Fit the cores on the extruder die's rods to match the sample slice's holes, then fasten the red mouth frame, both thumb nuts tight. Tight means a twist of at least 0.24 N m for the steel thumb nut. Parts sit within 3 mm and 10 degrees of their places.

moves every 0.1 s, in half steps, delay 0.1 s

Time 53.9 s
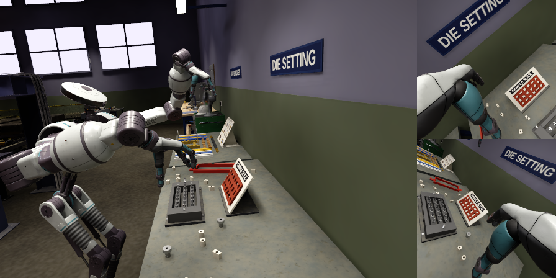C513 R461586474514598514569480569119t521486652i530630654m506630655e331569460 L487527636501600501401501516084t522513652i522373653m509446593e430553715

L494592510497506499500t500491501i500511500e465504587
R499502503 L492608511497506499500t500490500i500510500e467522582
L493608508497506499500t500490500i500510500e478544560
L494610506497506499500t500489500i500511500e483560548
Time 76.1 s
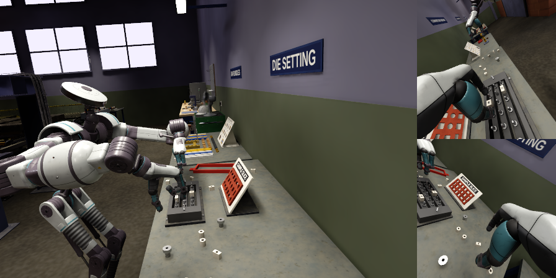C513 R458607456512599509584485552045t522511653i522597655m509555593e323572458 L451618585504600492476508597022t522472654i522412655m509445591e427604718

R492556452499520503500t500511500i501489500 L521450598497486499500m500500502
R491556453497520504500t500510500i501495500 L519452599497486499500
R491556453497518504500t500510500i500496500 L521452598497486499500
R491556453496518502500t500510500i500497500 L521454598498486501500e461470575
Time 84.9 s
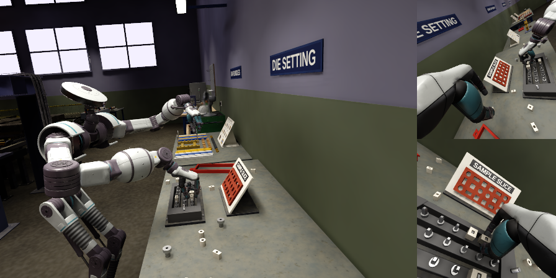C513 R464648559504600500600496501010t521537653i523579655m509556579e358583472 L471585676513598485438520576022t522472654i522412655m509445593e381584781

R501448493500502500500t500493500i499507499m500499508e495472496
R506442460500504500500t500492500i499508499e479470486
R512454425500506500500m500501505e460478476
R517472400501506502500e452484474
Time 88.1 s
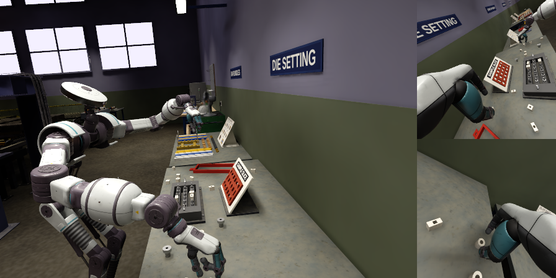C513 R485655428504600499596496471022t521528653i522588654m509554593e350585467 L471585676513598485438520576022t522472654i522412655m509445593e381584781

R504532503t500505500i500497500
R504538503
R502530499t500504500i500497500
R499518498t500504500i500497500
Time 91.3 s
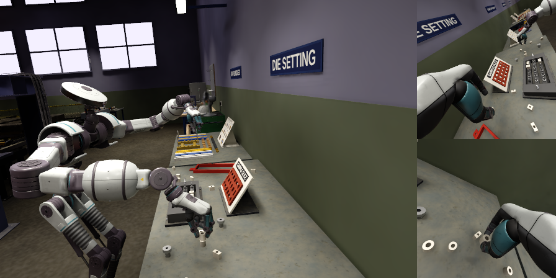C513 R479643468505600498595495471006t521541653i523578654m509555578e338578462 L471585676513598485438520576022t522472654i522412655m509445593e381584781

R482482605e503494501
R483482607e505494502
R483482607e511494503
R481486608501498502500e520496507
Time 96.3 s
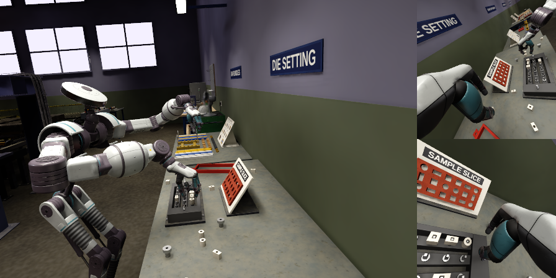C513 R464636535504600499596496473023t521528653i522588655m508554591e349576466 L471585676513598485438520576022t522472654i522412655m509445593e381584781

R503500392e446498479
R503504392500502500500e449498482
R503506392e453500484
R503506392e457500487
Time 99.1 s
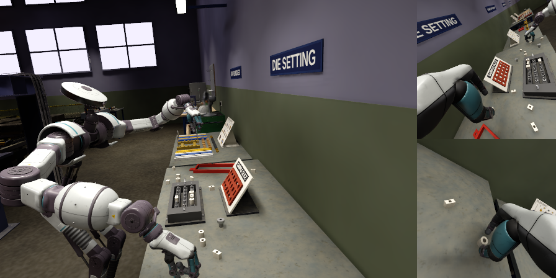C513 R466660430504600499596496471018t522532653i523585655m508554592e329583460 L471585676513598485438520576022t522472654i522412655m509445593e381584781

Ri501496500
Rt500503500i500496500
Rt500503500i500496500
Rt500504500i500496500
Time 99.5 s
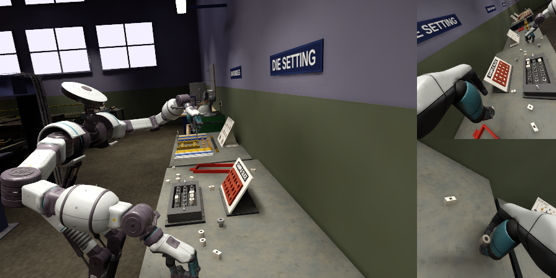C513 R466663430504600499596496471012t522535653i523581655m508554592e329584460 L471585676513598485438520576022t522472654i522412655m509445593e381584781

Rt500504500i501495500
Rt499500500i500499500
Rt500505499i500495499m500500499
Rt501510497i501490497m500500496
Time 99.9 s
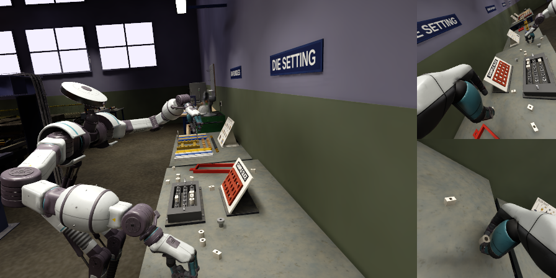C513 R466663430504600499596496471008t521538653i524578655m508554592e329584460 L471585676513598485438520576022t522472654i522412655m509445593e381584781

Rt502514496i502487496
R501496502m500500496e502492499
R499476507500498500500t502514496i502486496m500500496e496484497
R496454518500496500500m500500496
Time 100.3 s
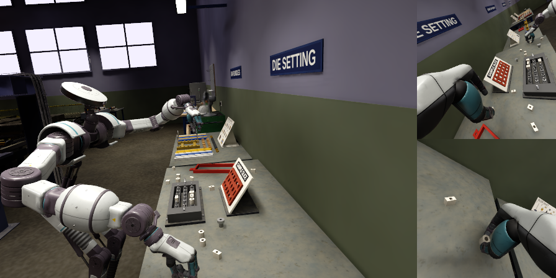C513 R466663430504600499596496471006t521539653i524577655m508554588e329583460 L471585676513598485438520576022t522472654i522412655m509445593e381584781

R491444546500488500500m500500496
R485448574501480502500m500500496
R483454591500476500500
R481462596501474502500m500500496
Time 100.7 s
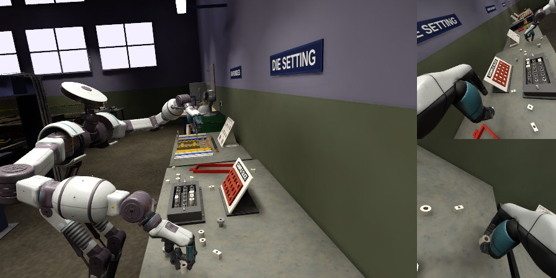C513 R464652439504600499598496479006t521539653i524576655m509555583e324580459 L471585676513598485438520576022t522472654i522412655m509445593e381584781

R482468601501474502500
R483472603501474502500e482488496
R482476601503474501500m500501499e485488497
R483476603503474501500e487492498
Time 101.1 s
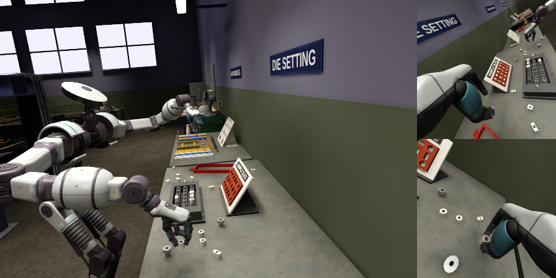C513 R461645460504600499600496497006t521539653i524576655m509555579e319578457 L471585676513598485438520576022t522472654i522412655m509445593e381584781

R481478603503474501500e497494499
R481482603501476502500
R483482603501476502500
R482484605503474501500
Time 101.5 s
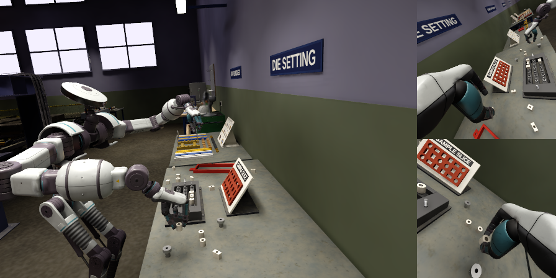C513 R457640482504600500599496515006t521539653i524576655m509555579e317576457 L471585676513598485438520576022t522472654i522412655m509445593e381584781

R482486605503474501500
R481488603501474502500
R482490605501474502500e522492504
R482490605503474501500
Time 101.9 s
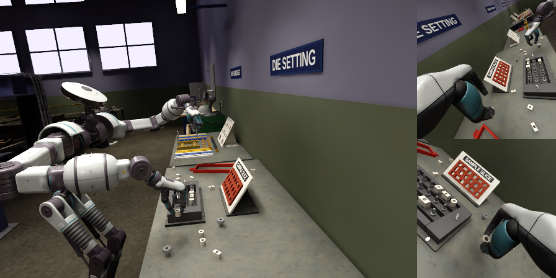C513 R453637504504600500594496533006t521539653i524576655m509556579e319577457 L471585676513598485438520576022t522472654i522412655m509445593e381584781

R482492605503474501500
R481496603501476502500
R482500605501476502500
R483506603501476502500
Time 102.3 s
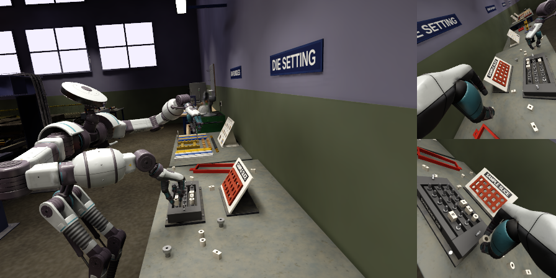C513 R449635526504600501586496550006t521539653i524576655m509556579e325576458 L471585676513598485438520576022t522472654i522412655m509445593e381584781

R486518587502478499500e534502509
R489526565502484499500
R494522535
R497512511
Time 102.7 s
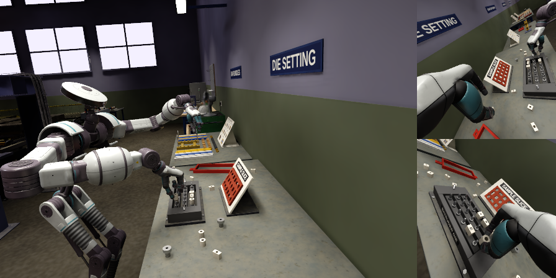C513 R446639545503600502578496563006t521539653i524576655m509556579e332577460 L471585676513598485438520576022t522472654i522412655m509445593e381584781

R500504500
R499502498
hold
R500500500
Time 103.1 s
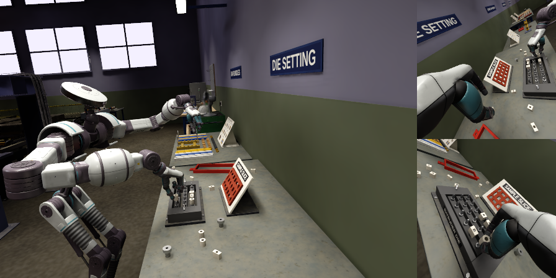C513 R446640546503600503577496563006t521539653i524576655m509556579e333578461 L471585676513598485438520576022t522472654i522412655m509445593e381584781

hold
R500504500
R500508500
R499514503
R501516502t503514496i502487496
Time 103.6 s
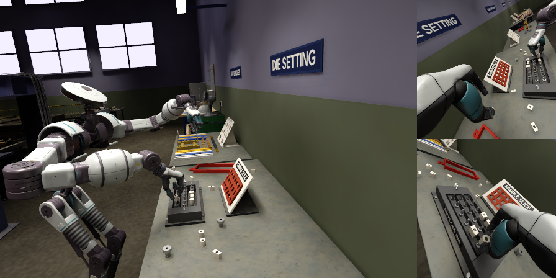C513 R446641546503600503577496563006t521539653i524576655m509556579e333578461 L471585676513598485438520576022t522472654i522412655m509445593e381584781

R500518500
R500518500
R500520500
R500520500
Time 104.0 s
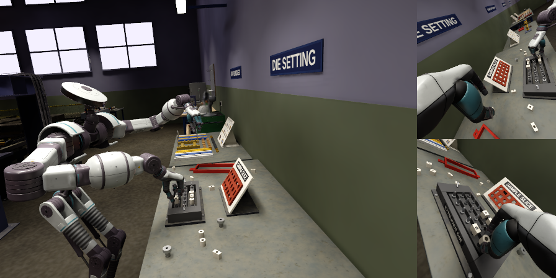C513 R446645546503600503578496563006t522539653i524577655m509556579e333579461 L471585676513598485438520576022t522472654i522412655m509445593e381584781

hold
hold
hold
hold
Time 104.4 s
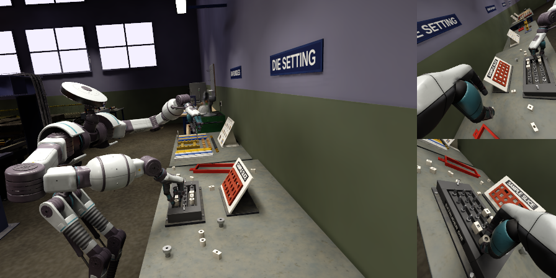C513 R446648546503600503578496563006t522539653i524577655m509556579e334580461 L471585676513598485438520576022t522472654i522412655m509445593e381584781

R500502500t502507498i501493498
Rt501500500i500499500
R500502500t500499500i500501500
hold
Rt500499500i500501500
Ri500501500
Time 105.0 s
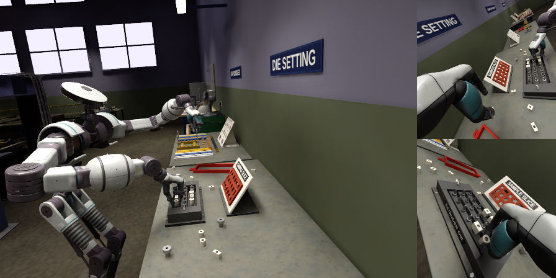C513 R446648546503600503577496563010t522537653i523578655m509556579e334580461 L471585676513598485438520576022t522472654i522412655m509445593e381584781

Rt500496500i499504500
Rt500496500i499504500
Rt500497500m500500502
R500496500t500499500i500501500m500500507
R500472500t500497500i500503500m500500507
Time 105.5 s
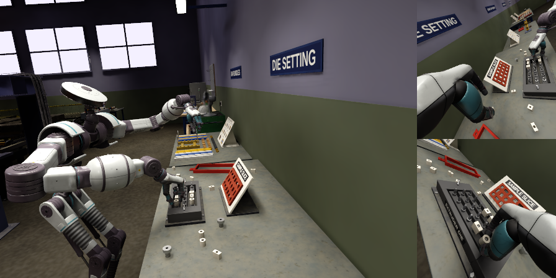C513 R446648546503600503578496563015t521533653i523583655m509556579e334580461 L471585676513598485438520576022t522472654i522412655m509445593e381584781

R503448494t500495500i499505500m500497507
R517440468500504500500m500498505
R532450437500508500500m500500506e492482498
R546470416500510500500e497484499
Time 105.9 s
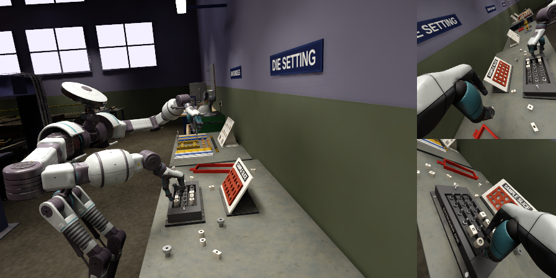C513 R447639544503600503578496562020t521529653i522587655m509553588e333578460 L471585676513598485438520576022t522472654i522412655m509445593e381584781

R552492406500512500500e500494500
R552510402500512500500e503502501
R553514401500512500500m500500501
R553518404498512501500
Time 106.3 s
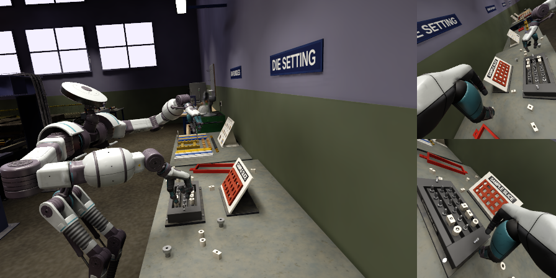C513 R457636525503600503583496556022t521529653i522588655m509554592e332576460 L471585676513598485438520576022t522472654i522412655m509445593e381584781

R552522406497512499500
R550528407499512498500
R548534408499512498500e520512507
R549542410497514499500e528510510
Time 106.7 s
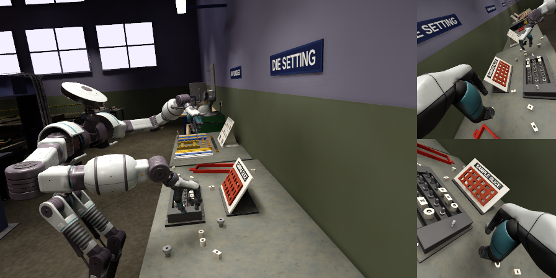C513 R468641504503600503587496549022t521529653i522588655m509554593e335579461 L471585676513598485438520576022t522472654i522412655m509445593e381584781

R548546415497514499500e529512512
R536554433499510498500e524518510
R526552452499508498500
R512542475
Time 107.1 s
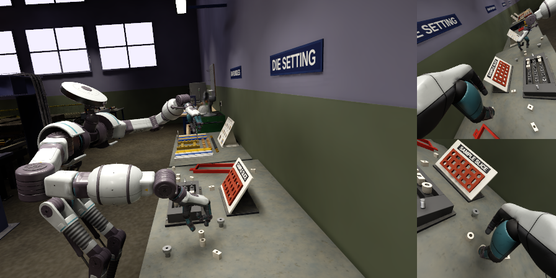C513 R477650487503600503591496541022t521529653i522588655m509554593e341582464 L471585676513598485438520576022t522472654i522412655m509445593e381584781

R505516493
R500504500
hold
hold
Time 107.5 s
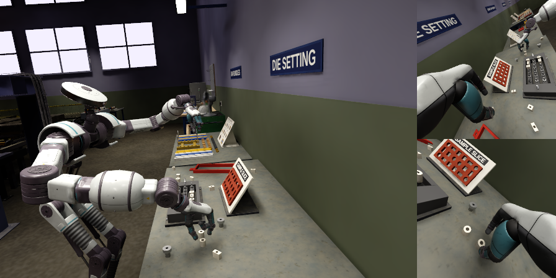C513 R479656483503600502592496539022t521529653i522588655m509554593e343584464 L471585676513598485438520576022t522472654i522412655m509445593e381584781

hold
R500516500t500501500i500496499
R498530501t500504500i501493500
R498538501
